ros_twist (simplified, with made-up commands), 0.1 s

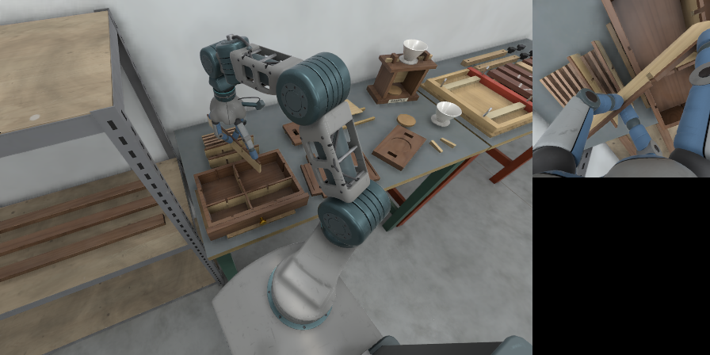R 551 -61 991, 0 0 -100, -18 98 0, 0, tips 0 -9 156, 119 0 142, 0 8 157, -120 0 141. Base. Head -30 54. Camera 3 126 1547, 51 -29 -81, -50 -86 0

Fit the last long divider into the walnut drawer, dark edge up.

twist: {linear: {x: -0.138, y: 0.015, z: 0.004}, angular: {x: 0.00, y: -0.02, z: 1.55}}
gripper: {position: 0.000}
thumb: {thumb_x: 0.000, thumb_y: 0.000, thumb_z: 0.000}
index: {index_x: 0.000, index_y: 0.000, index_z: 0.000}
middle: {middle_x: 0.000, middle_y: 0.000, middle_z: 0.000}
ring: {ring_x: 0.000, ring_y: 0.000, ring_z: 0.000}
cmd_vel: {linear: {x: 0.000, y: 0.000}, angular: {z: 0.00}}
head: {pan: 0.00, tilt: 0.00}
